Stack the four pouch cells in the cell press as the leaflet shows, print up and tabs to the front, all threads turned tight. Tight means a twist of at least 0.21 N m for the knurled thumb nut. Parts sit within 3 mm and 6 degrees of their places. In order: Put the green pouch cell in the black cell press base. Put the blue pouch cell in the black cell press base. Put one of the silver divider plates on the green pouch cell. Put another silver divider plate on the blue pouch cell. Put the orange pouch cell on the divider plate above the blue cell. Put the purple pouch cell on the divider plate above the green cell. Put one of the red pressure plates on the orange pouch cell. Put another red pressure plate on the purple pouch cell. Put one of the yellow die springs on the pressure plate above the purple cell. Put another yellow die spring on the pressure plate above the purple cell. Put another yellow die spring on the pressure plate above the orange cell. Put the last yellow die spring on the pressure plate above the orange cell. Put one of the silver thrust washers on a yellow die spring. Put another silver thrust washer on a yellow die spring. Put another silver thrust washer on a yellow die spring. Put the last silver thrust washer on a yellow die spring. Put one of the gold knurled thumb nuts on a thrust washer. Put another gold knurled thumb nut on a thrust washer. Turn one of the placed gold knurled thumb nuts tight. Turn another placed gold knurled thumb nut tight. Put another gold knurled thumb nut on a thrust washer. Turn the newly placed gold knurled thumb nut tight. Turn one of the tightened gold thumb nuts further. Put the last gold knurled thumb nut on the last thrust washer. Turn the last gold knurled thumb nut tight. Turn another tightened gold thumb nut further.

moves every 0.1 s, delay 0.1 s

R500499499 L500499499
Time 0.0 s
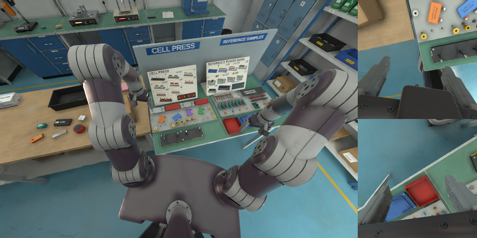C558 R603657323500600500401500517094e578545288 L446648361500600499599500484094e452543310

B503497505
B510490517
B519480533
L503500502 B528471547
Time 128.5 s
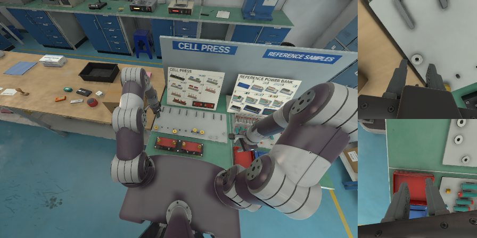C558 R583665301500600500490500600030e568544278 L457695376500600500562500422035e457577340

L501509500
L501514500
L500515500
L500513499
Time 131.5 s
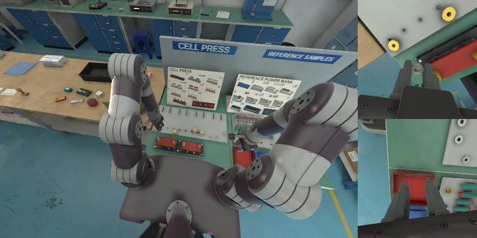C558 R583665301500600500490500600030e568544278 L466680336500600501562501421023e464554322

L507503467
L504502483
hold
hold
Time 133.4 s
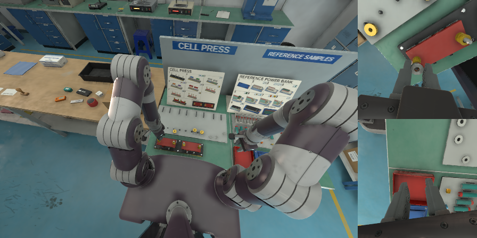C558 R583665301500600500490500600030e568544278 L468681324500600500562500421023e467553319

L496502497
L497502497
L498502497
L499503498
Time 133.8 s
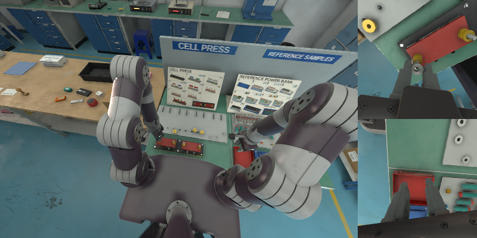C558 R583665301500600500490500600030e568544278 L466682323500600499562500421023e466554320

L499505499
L499505499
L500504500
L500504500
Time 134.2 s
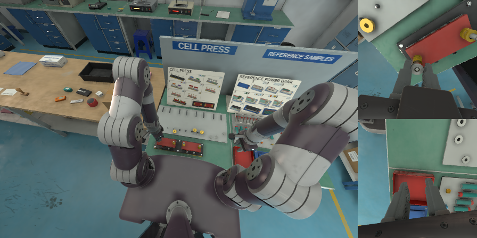C558 R583665301500600500490500600030e568544278 L466684322500600499562499421023e465556321

L500505499
L499505499
L499503499
L500501499
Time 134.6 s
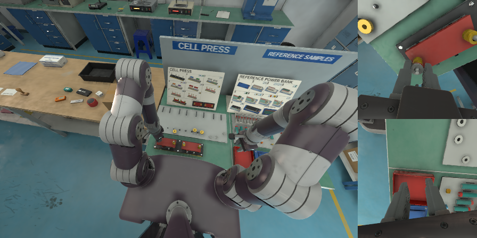C558 R583665301500600500490500600030e568544278 L466686322500600499562500421023e466559323

L500500499
hold
hold
L500500499500500500512
hold
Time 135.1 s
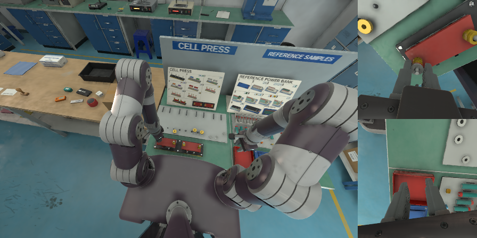C558 R583665301500600500490500600030e568544278 L466687322500600499562500421023e466559324

hold
hold
hold
hold
R500507510500499500506 L499488499
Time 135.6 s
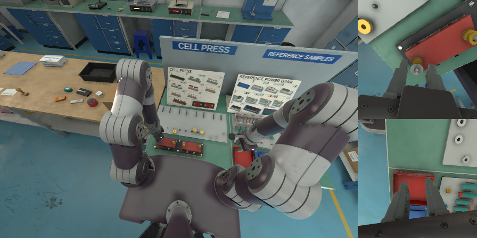C558 R583665301500600500490500600030e568544278 L466687322500600499562500421035e466559324

R500517523500497500500 L497475500
R500526533500495500500 L485469501500495500500
R500531541500493500500 L470467503500489500500e472471468
R500533546501491500500 L456469506500482500500
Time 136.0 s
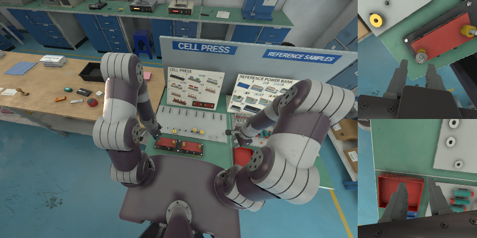C558 R583674313500600499485501599036e571550288 L461676323500600500566500425035e462551317

R500534546501490500500 L446472507500476500500
R499532543501491500500 L441474507499473500500
R500529539502493500500 L442478507499472501500
R501522530502495500500 L443487507500474502500
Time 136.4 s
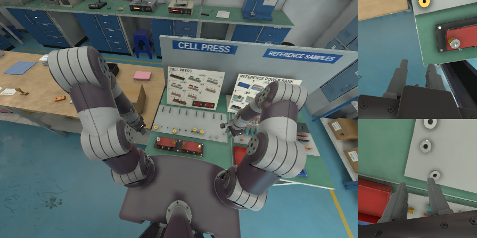C558 R584688332500600499472501596036e573565304 L439663327502600500588499453035e448541304

R500515520 L447498506500478502500
R500507511501499499500 L459505504499485501500
L472508502499491501500
L486505501
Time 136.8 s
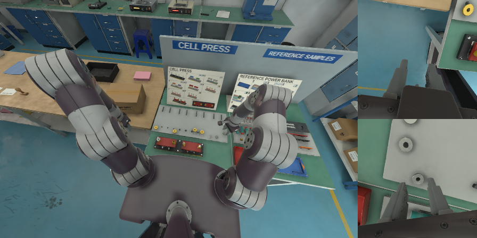C558 R584693340500600499469501595036e574573311 L420663330501600500598499479035e436542302

L496501499
hold
hold
hold
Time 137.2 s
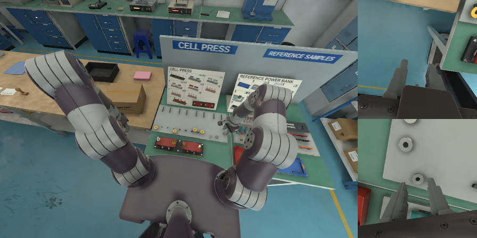C558 R584693340501600500469500595036e573573311 L417664330500600500598500481035e434544304

hold
R499506500
R499513500501500501500
R500515499
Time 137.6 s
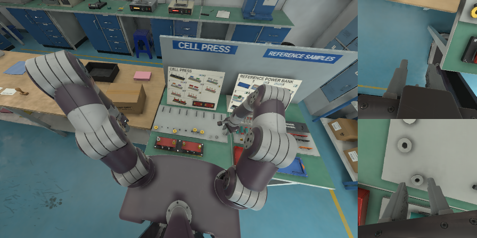C558 R584695340500600500469500595036e574574312 L417664330500600500598500481035e434544304

R500514499500500500500
R500511499
R500506499
hold
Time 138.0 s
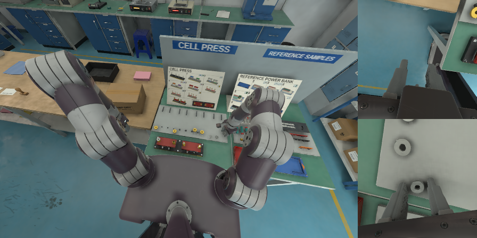C558 R584701340500600500469500595036e574579314 L417664330500600500598500481035e434544304

hold
R500499499500500500484
hold
hold
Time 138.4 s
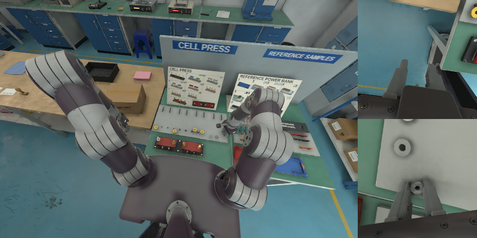C558 R584701340500600500469500595023e574580314 L417664330500600500598500481035e434544304

hold
R500499499500500500496
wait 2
R500495499
R500489499
R501483499
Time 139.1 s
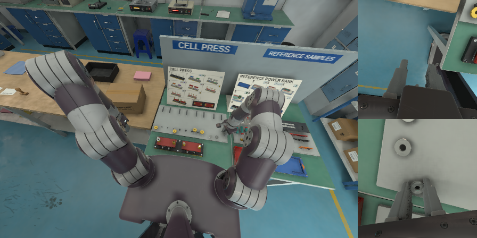C558 R583700340500600500469500595023e574579314 L417664330500600500598500481035e434544304

R499478498
R490469493
R477462485
R462467476
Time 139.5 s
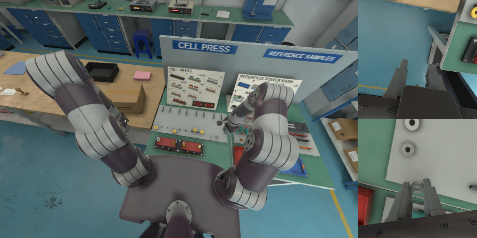C558 R580689338500600500469500595023e572571310 L417664330500600500598500481035e434544303

R449477468
R443484464
R443488464
R445494465e464488487
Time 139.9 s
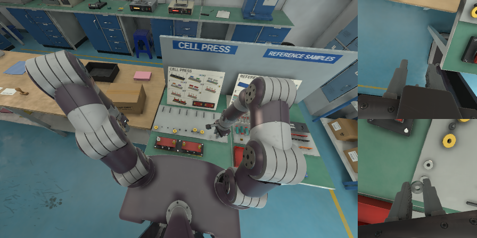C558 R559679325501600501469500595023e558557301 L417664330500600500598500481035e434544304

R448499466e465492492 Le501500499
R459501473500500502500e472496494
R472503481e481499494
R486502489e490500498
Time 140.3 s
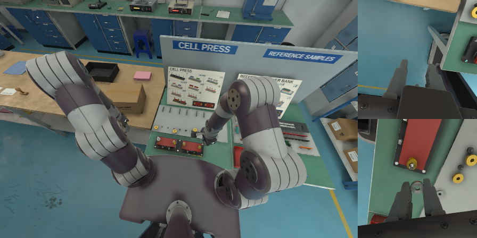C558 R539678313501600501469499595023e544553296 L418664330500600500598500481035e435544304

Re497500500
hold
hold
hold
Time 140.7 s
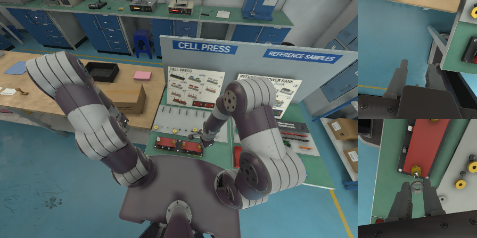C558 R537679311500600500469500595023e541553296 L417664330500600500598500481035e434544304

R498500498
R496501498
R495502498
R495502498499500500500
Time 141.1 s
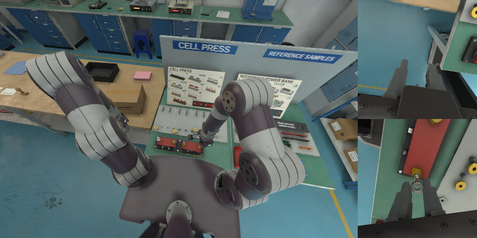C558 R536679311500600500469500595023e540554296 L417664330500600500598500481035e434544304

R496502498
R497502498
R498503498
R499504499
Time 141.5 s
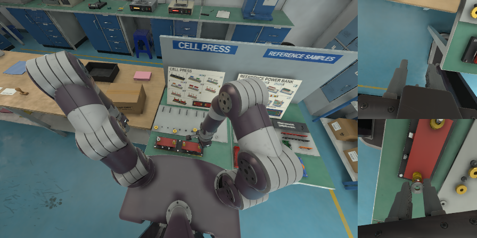C558 R534680310500600499469501595023e538555296 L417664330500600500598500481035e435544304

R500505499
R501504499
R501504499
R501505499
